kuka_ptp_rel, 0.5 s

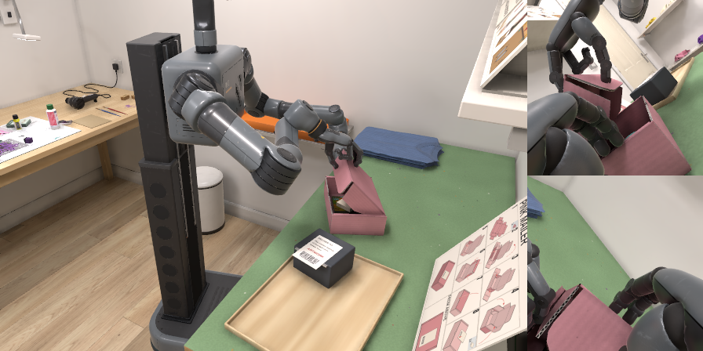R joints 58 39 -82 128 11 -91 90, 473 33 160, 23 -4 -97, 96 16 22, 46, tips 17 26 123, 27 89 125, 6 88 124, -13 41 64. L joints 1 43 -11 107 110 -62 -74, 469 139 66, 13 -58 -81, -15 79 -59, 47, tips 17 -15 124, 26 -78 125, 6 -79 125, -13 -41 67. Torso joints 676. Base. Camera 460 -1123 741, -18 86 -49, 98 21 1

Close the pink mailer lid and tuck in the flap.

R: PTP_REL {A1 -1.35, A2 -0.19, A3 -5.54, A4 -0.65, A5 -12.08, A6 -0.13, A7 4.27}
R: GRIP(38.8)
R: SET_thumb({thumb_x -0.1, thumb_y 2.4, thumb_z -0.2})
R: SET_index({index_x -0.4, index_y -3.3, index_z 0.0})
R: SET_middle({middle_x 0.0, middle_y -3.1, middle_z 0.0})
L: PTP_REL {A1 0.00, A2 -0.04, A3 -0.01, A4 -0.11, A5 0.02, A6 -0.04, A7 -0.11}
L: GRIP(31.9)
